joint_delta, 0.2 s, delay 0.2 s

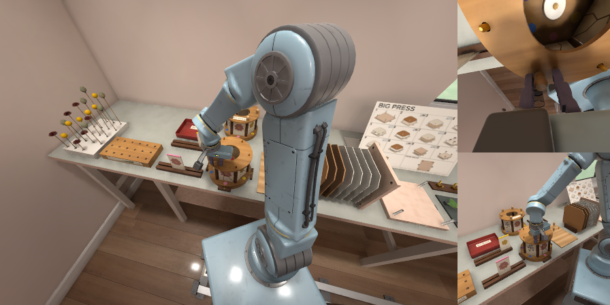R joints 2 14 20 128 -20 46 42, 410 100 952, 1 0 -100, -50 -87 0, 27. Torso joints 472. Base. Head -18 49. Camera 14 161 1457, 63 -20 -75, -31 -95 0

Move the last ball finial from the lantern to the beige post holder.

R502501500503506493500482 B500500500
